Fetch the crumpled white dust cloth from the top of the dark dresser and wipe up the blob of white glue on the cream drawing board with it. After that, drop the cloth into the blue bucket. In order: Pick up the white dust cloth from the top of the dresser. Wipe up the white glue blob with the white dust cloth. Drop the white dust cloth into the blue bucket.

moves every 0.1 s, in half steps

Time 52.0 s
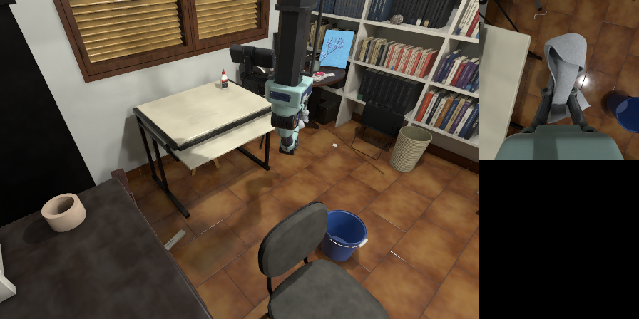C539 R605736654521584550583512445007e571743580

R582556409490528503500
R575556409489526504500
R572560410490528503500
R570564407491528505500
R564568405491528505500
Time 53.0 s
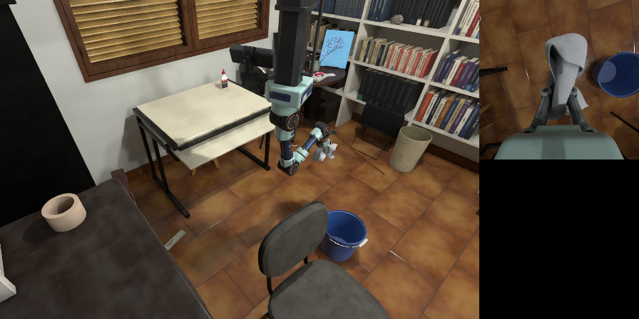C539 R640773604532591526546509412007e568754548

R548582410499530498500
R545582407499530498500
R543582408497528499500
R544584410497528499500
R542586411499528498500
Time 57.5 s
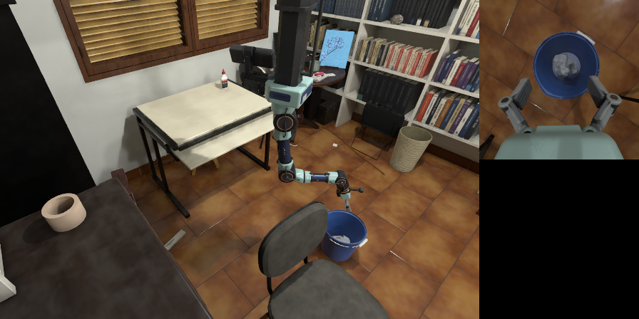C539 R665814527542591497473509404096e565755535

R494472501
R500490500
hold
hold
hold
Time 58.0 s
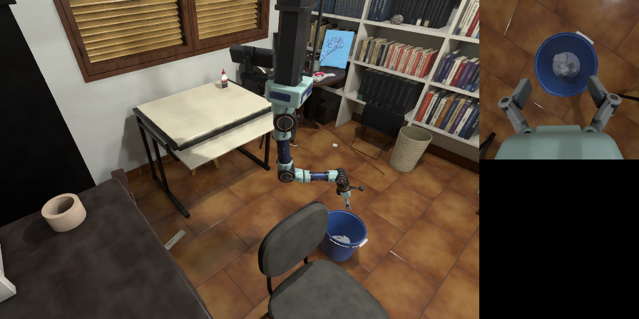C539 R664811527542591497473509404096e564755535

hold
hold
hold
hold
hold
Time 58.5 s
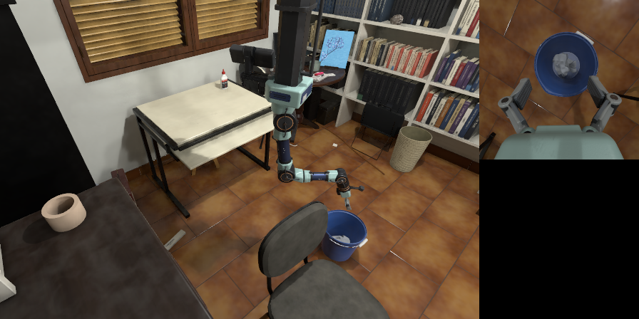C539 R664811527542591497473509404096e564755535

hold
hold
hold
hold
hold
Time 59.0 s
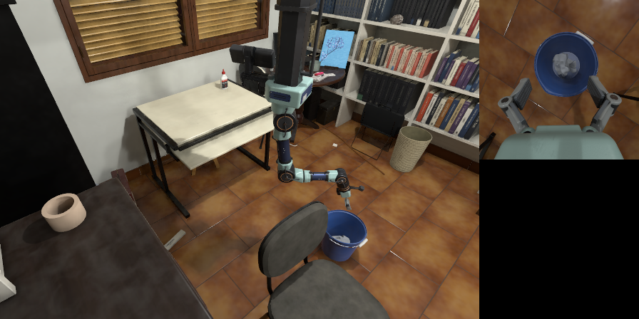C539 R664811527542591497473509404096e564755535

done
